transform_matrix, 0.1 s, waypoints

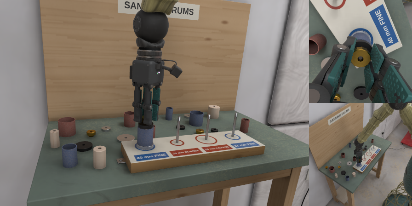R 631 -145 984, 0 0 -100, -35 94 0, 25. Camera 198 245 1180, 69 -67 -27, -68 -73 5
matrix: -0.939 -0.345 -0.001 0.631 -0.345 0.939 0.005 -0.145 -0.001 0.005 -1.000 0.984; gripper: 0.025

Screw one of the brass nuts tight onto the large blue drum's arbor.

matrix: -0.937 -0.350 0.003 0.632 -0.350 0.937 -0.002 -0.145 -0.002 -0.003 -1.000 0.985; gripper: 0.040
